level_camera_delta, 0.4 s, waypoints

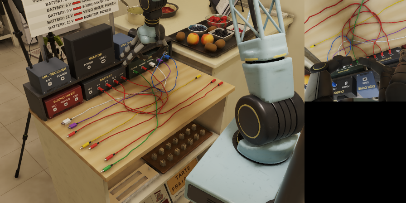R -13 626 1197, -5 99 16, -95 0 -31, 14, tips 0 -20 158, 30 124 157, 0 18 160, -30 122 160. Camera 832, 0 59 81, 100 0 0

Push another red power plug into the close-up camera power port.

R628503536499553502501t500500500i500500500m500500500r500504496
